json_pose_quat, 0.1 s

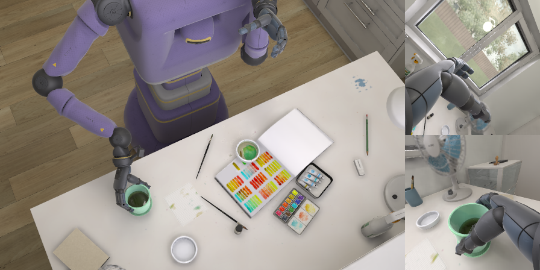R 565 -400 89, 66 33 -68, 47 -88 4, 76, tips 16 -8 105, 26 84 107, 7 84 107. L 464 21 564, 43 -90 10, -90 -43 -4, 83, tips 17 11 104, 26 -92 107, 7 -92 107. Camera 984 -450 1432, -36 23 -91, 44 89 5
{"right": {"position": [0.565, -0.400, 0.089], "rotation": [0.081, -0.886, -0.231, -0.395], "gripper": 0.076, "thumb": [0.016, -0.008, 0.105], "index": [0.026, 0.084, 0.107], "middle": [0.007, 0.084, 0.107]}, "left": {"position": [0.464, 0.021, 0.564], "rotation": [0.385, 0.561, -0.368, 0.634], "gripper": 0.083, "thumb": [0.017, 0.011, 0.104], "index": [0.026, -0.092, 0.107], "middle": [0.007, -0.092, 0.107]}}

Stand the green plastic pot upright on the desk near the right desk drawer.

{"right": {"position": [0.566, -0.401, 0.069], "rotation": [0.080, -0.886, -0.231, -0.394], "gripper": 0.063, "thumb": [0.018, 0.016, 0.109], "index": [0.026, 0.059, 0.105], "middle": [0.007, 0.067, 0.107]}}
